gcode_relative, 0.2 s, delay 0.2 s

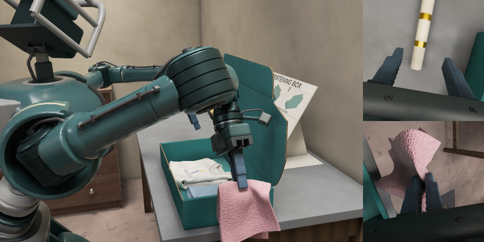R 423 -217 139, -1 -52 -85, 3 -85 52, 8. L 481 356 100, 34 0 -94, -5 -100 -2, 60. Base. Camera 148 -862 497, 22 93 -29, 97 -24 -4

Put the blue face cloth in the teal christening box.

T1 G91 G1 X-0.4 Y-0.1 Z-0.3 A0.0 B0.0 C0.0 S4.2
